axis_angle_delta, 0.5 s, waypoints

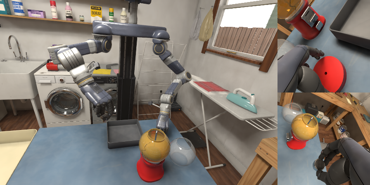R 644 -219 1134, 0 0 -100, 60 80 0, 18, tips 14 31 124, 24 67 125, 6 61 125, -10 43 56, -22 42 51. L 482 125 844, 0 0 -100, -88 47 0, 96, tips 15 12 123, 24 -106 124, 6 -106 125, -10 -40 66, -21 -39 59. Base. Camera 1120 -219 1468, -87 25 -43, 24 97 9

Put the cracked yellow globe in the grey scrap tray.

right position: 0.0 0.0 0.0; gripper: 0.4; thumb: 0.3 1.7 -0.6; index: -0.2 -1.2 -0.3; middle: 0.0 -0.3 -0.1; ring: 0.0 -0.1 0.0; little: 0.1 -0.1 0.0
left position: 3.5 -1.9 16.4; rotation: -0.44 -0.37 0.82 0.2; thumb: 0.0 0.0 0.0; index: 0.0 -0.1 0.0; middle: 0.0 -0.1 0.0; ring: 0.0 0.0 0.0; little: 0.0 0.0 0.0
base: 0.0 0.0 0.0
